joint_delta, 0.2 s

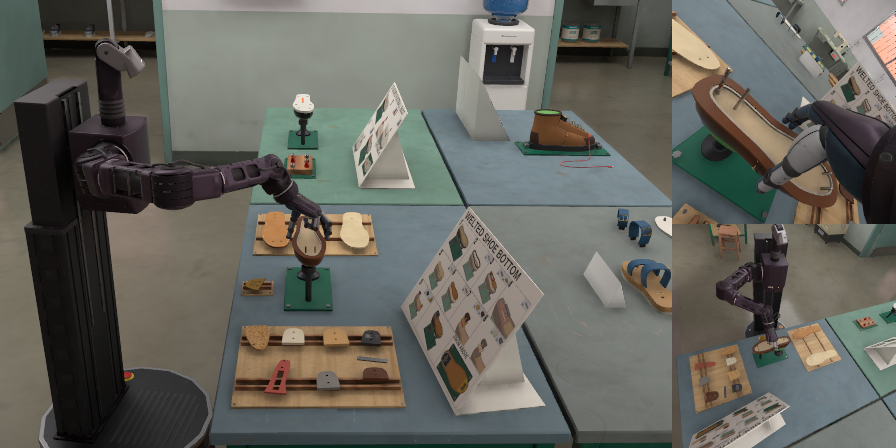R joints 103 39 -103 100 67 -61 56, 575 -100 149, 1 -2 -100, 98 22 1, 81, tips 12 -8 104, 20 86 105, 5 86 105, -9 34 51, -18 33 46. Torso joints 598. Base. Camera 867 -1817 970, -12 90 -41, 99 14 2

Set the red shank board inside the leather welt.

R506500504501508494496499t500501500i500500500m500500500r500500503l500500501
